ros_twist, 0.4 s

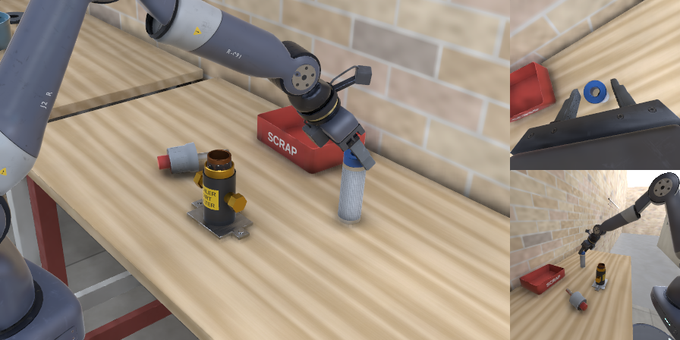R 614 -297 987, 55 -29 -78, -48 -88 -2, 60. Base. Camera -315 -719 1509, 72 49 -49, 57 -82 2

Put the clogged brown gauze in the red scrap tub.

twist: {linear: {x: -0.044, y: 0.043, z: 0.121}, angular: {x: 0.00, y: 0.00, z: 0.04}}
gripper: {position: 0.060}
cmd_vel: {linear: {x: 0.000, y: 0.000}, angular: {z: 0.000}}
